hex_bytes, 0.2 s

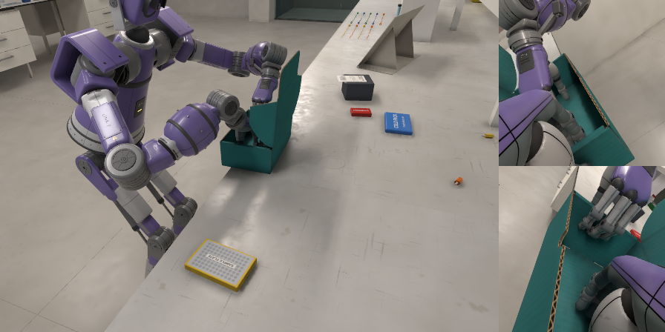R -6 561 937, 10 99 -7, 62 -1 78, 41, tips 16 18 124, 21 74 125, 4 74 125, -13 75 122. L 28 522 1091, 0 100 0, 35 0 94, 15, tips 14 -36 123, 21 -66 125, 4 -66 124, -13 -65 121. Base. Camera 1479, -1 55 83, 100 2 0

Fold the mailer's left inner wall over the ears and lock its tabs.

800800800800800800BD180C8617F47FB7BB7F88007DE7F9800800800801801804800800800FE68067DF7F28038237F67FF80F7FA800800800800800800
